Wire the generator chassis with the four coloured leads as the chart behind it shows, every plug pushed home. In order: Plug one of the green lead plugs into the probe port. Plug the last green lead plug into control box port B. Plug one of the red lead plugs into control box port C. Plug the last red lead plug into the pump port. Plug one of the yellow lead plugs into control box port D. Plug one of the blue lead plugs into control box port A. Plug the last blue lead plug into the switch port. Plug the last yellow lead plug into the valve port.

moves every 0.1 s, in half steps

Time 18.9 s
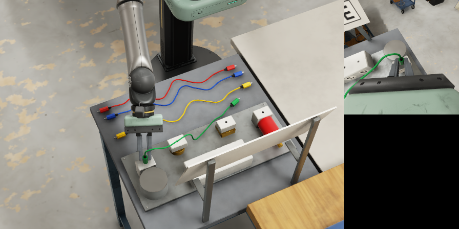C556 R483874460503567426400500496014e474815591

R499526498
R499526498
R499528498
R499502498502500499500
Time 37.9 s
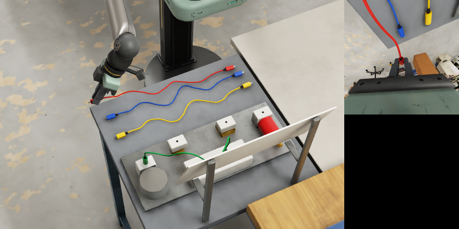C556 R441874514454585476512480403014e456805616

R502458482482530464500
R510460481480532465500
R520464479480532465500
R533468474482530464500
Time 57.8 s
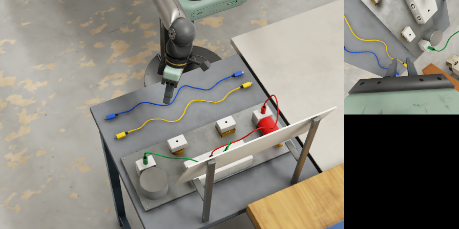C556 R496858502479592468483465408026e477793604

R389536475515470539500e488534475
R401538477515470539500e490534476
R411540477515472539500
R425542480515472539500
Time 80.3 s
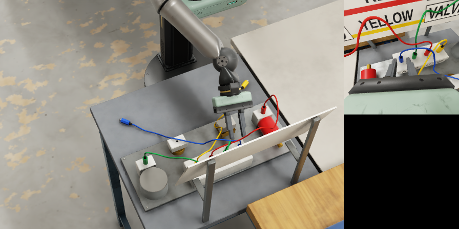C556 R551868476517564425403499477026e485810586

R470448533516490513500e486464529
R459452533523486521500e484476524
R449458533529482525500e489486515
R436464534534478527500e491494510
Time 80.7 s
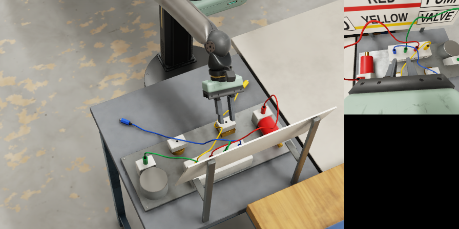C556 R541858484513579440407488465026e482804592

R422472535537478528500e491500506
R411480535535478529500
R397490534535478529500
R385500535535478529500
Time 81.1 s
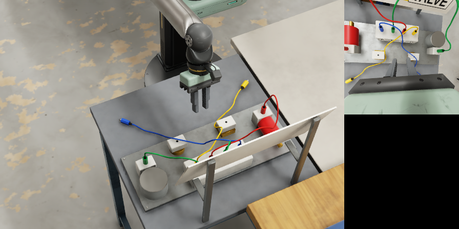C556 R520853492502593464418481446026e480804594

R377512536536478531500
R375520537536480531500
R374528535536480531500
R378536533536478531500
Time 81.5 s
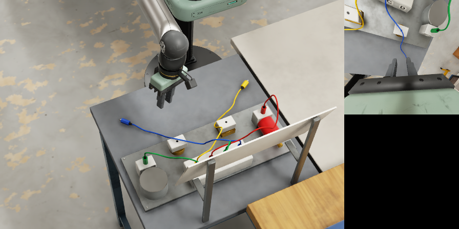C556 R493858500484598489433481428026e478805593

R385542530536478531500
R396550526536480531500
R410554523536480531500
R426556519535478529500
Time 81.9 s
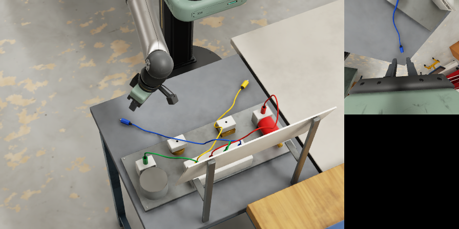C556 R472869505463592510450489414026e479811589

R445558513533478530500
R462554508528482528500
R480546504521488520500e514538475
R490536502513494512500
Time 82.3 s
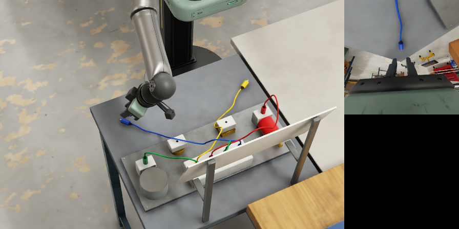C556 R465880507447582521462499408026e482819583

R496524500505496507500
R498514501
R498506501500500500500
R500502500
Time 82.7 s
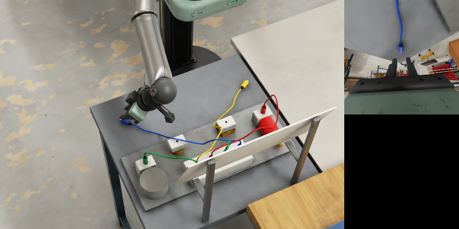C556 R464882507445581522463500407026e483821582

hold
hold
hold
R498518501500506500500
R498536501501512502500
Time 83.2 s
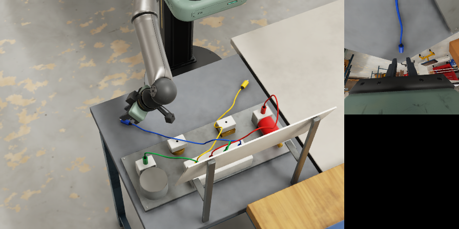C556 R464884507446581523461500408026e483822582

R498544501503512501500
R498538501500508500500
R498532501
R500524500
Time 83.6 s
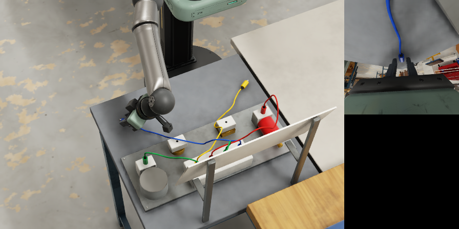C556 R464892507447580527455500411026e484828580

R500514500
hold
R500500500500500500474
hold
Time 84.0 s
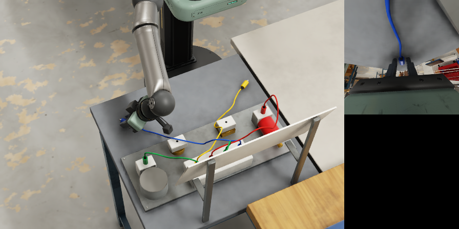C556 R464894507447580527455500411018e484829579

hold
hold
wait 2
R500490500
R502476499
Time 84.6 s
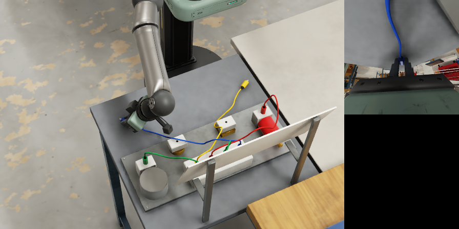C556 R464893507447580527455500411014e484828580

R506464498494504496500
R511458496487508490500
R519454494476516484500
R529454491465522477500
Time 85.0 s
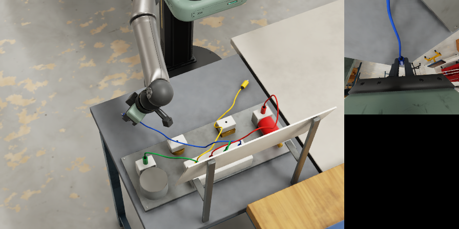C556 R467884506454586521449494414014e482822583

R540456486459524473500
R549458483456526470500
R560460476453528469500e456470547
R564464472453528469500
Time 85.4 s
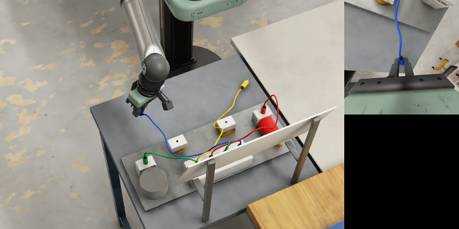C556 R477875502476597497430481431014e473814592

R567468467453528469500
R570472464453528469500
R569480462453528469500
R564486460451528470500
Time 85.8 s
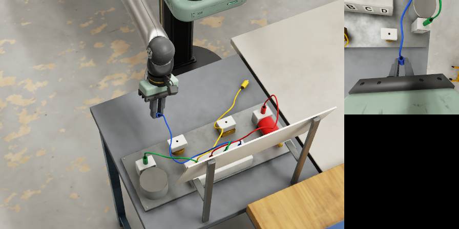C556 R493868495494594466413479456014e467809600

R554492457451528470500e475498525
R547496456451528470500e480502519
R537502457451528470500
R528508463454526471500
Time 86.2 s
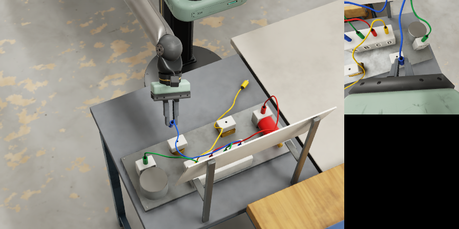C556 R503867485503575434402489483014e463808604

R519512471465520477500
R512512476474512484500
R506508483484506491500
R503506490492504497500
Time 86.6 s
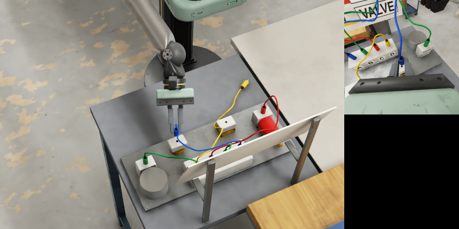C556 R506869480504560420400500495014e462810604

R500504496497502499500
hold
hold
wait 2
R500502500
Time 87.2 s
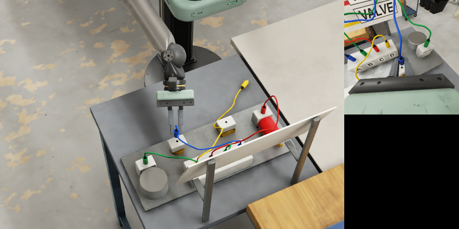C556 R506870479503559419400500496014e462811603

R501506502
R501508502
R501508502
R503510501
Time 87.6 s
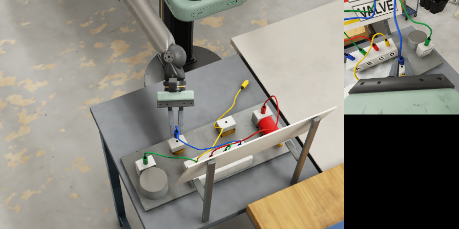C556 R506871480503559419400500496014e462812603

R503510501
R500510500
R500510500
R500510500
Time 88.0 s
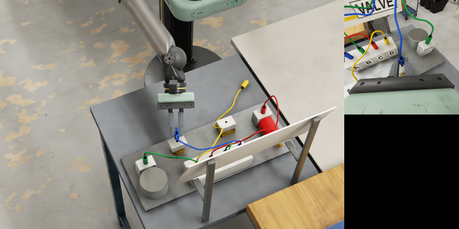C556 R506874480504559419400500496014e461813603

R500510500
R500510500e495512498
R500512500e495514498
R500512500e497510497
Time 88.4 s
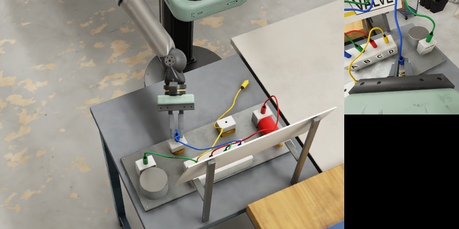C556 R506876480504559419400500496014e461816602

R500510500e497508499
R500512500
R500514500
R500516500502500499500
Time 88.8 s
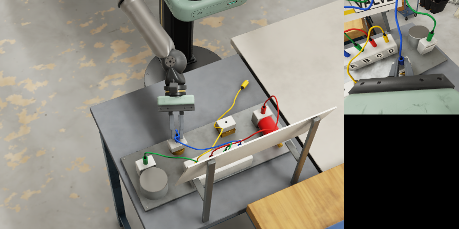C556 R506877480503558419400500496014e460817602

R499520498
R499524498
R500524500
R500526500
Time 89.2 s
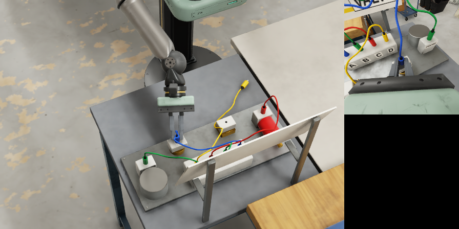C556 R506878480504558418400500496014e460818602

R499502498502500499500
hold
hold
hold
hold
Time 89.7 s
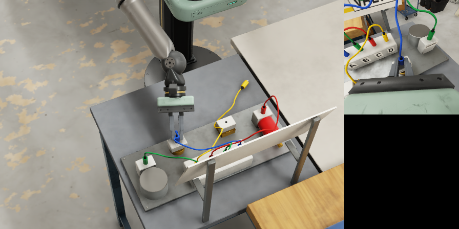C556 R506878480504559419400500496014e460818602

hold
R500500500503500501500
R500498500
R500496500
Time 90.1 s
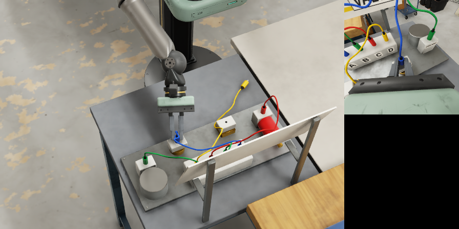C556 R506878480504560420400500496014e460817601

hold
hold
R500496500500500500514
R500496500500500500512
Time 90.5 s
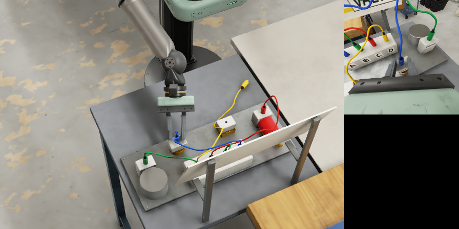C556 R506878480504560420400500496028e461816601

hold
hold
R498494507
R499478520
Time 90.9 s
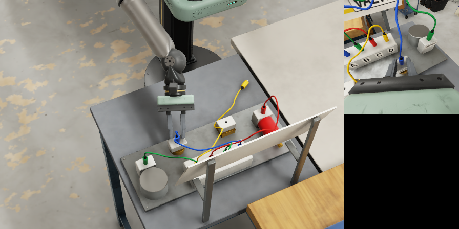C556 R506877481504560420400500496026e461816602

R502458532502502499500
R505442541507502497500e503444535
R512436547519506494500e515436533
R521438552535512490500e528440521
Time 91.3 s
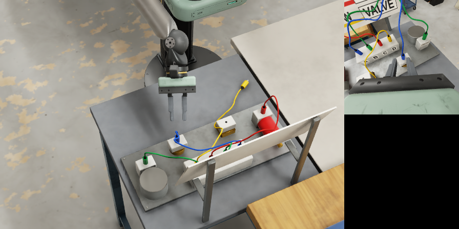C556 R508864490502568426400503500026e462804609

R538444558544514487500e533454506
R554454565550516485500e533470491
R568466574556516484500
R582480582556516484500
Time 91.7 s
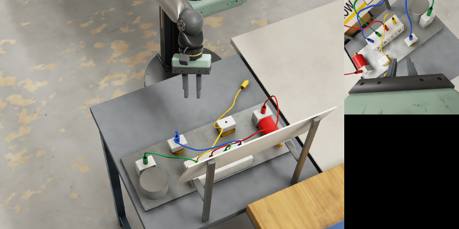C556 R520855506505590457402512515026e469796608

R590494587556518484500
R598508590556518484500
R603522591556518484500e536518456
R602534589555518482500
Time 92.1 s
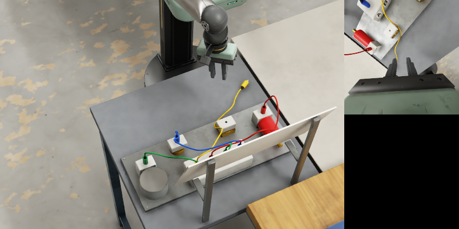C556 R542857526513599495407514534026e478796601

R594546581555516482500
R587556573556516484500
R574562561556518484500
R558566548556518484500
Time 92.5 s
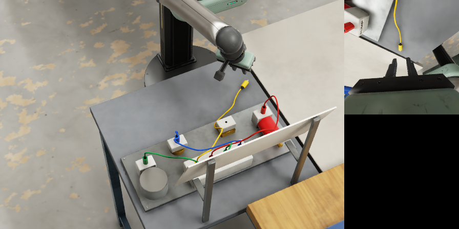C556 R560869541527591533414507550026e483806590

R539564532548516485500
R524558518535512490500e499578464
R511544511523506493500e492570475
R503530503511502496500e492550486
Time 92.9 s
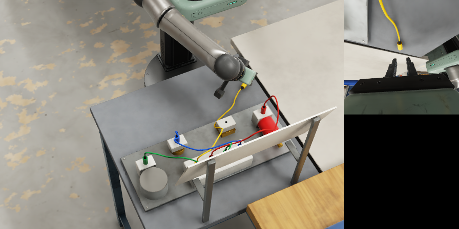C556 R564881544536578551418500557026e484822582

R502516499504502499500e495526493
Re496510500
hold
hold
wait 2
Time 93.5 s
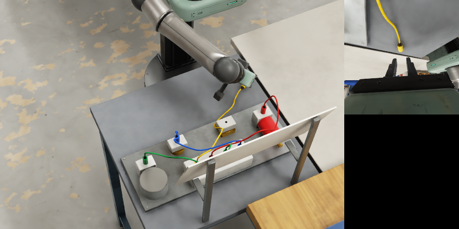C556 R564882544536578551419500558026e483826581

R500518500
R502538499
R502544499
R503538501499500498500
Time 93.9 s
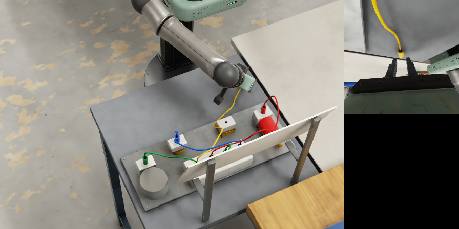C556 R565888544536578551418500558026e483829580

R501532502
R500524500
R500512500
R500504500
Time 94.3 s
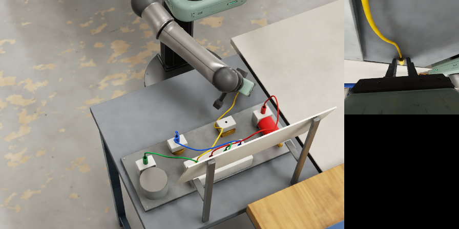C556 R565894544537578551418500558026e483831579

hold
R500502500500500500474
hold
hold
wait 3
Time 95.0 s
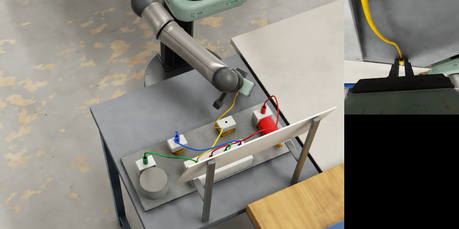C556 R565894544537578551418500558014e483832579

R500490500
R499478498
R496464495494498502500
R494458491484494504500
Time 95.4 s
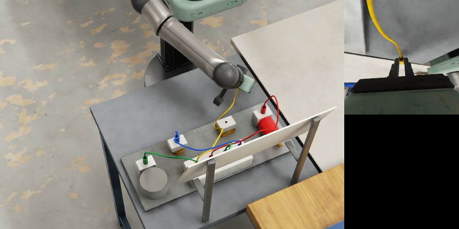C556 R564888543535580549418502557014e483828580

R490454485472490507500
R484454476461486511500e496442523
R478454466453482512500
R474458456449480514500
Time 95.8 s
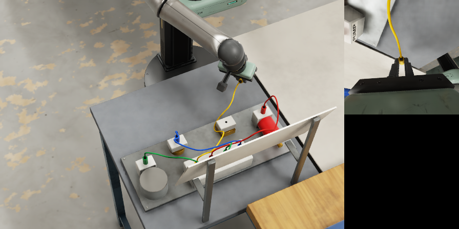C556 R560878537524594525411511544014e482816585

R469460450448480514500
R466462442447482512500
R466468436447482512500
R466474430448480514500
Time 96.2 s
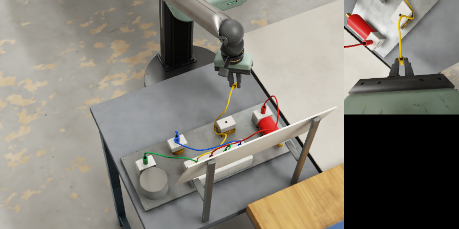C556 R553870524513598488404515525014e481804593

R468480429448480514500e487478527
R470484430447482512500
R473490433447482512500
R479496435447480512500
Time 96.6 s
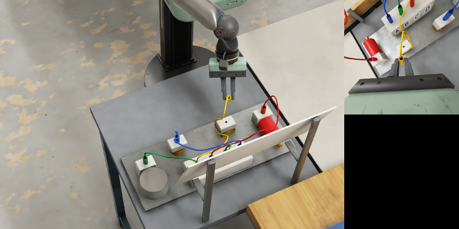C556 R546867508508587452401511505014e478799598

R483502442447480512500e490492513
R489508451449482512500e490500506
R495510461459486510500
R498510473472490507500
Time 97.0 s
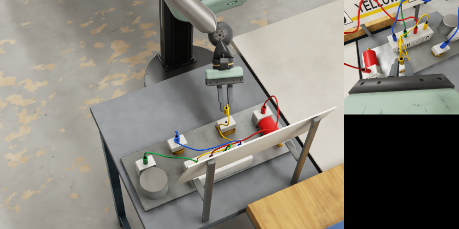C556 R545868498509567426401501490014e477799600

R500510483484494502500
R501508491492498501500
hold
hold
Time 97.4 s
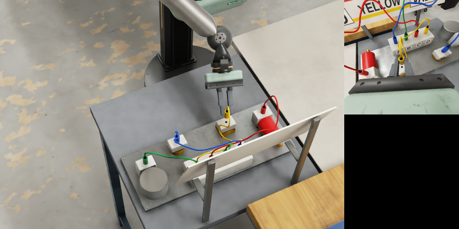C556 R545869497509563423401500488014e476801598

hold
hold
hold
hold
R500502500
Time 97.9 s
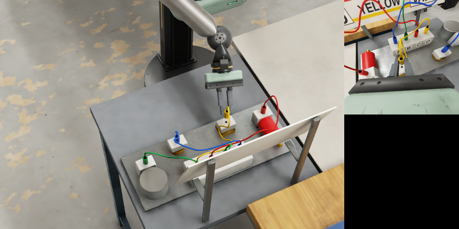C556 R545869497509563423401500488014e476801598

R500506500
R503510501
R503510501
R501510502
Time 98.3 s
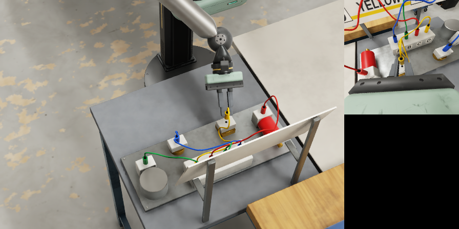C556 R545871497509563423401500488014e476802598

R501510502
R501510502
R501508502
R500508500
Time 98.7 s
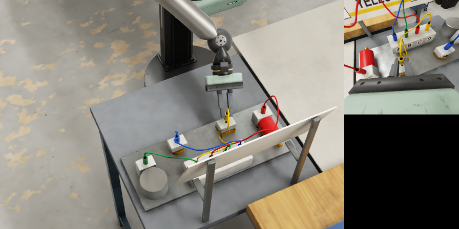C556 R545873497509563423401500488014e475803597

R500510500
R500512500
R500512500
R502512499
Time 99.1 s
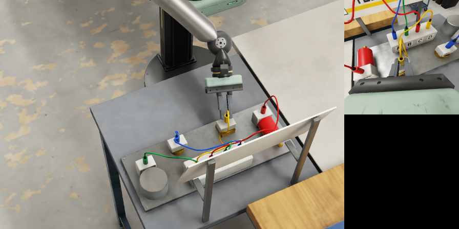C556 R545876497509563423401500488014e475805596

R500512500
R500514500
R500514500
R499516498
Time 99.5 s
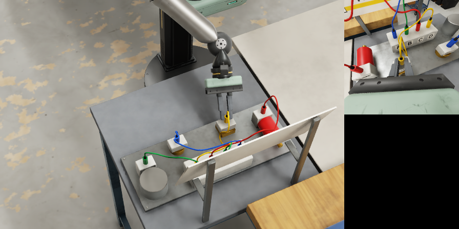C556 R545877497509562422401500488014e475806595

R499520498
R499524498
R499522498
R501502497500500500500
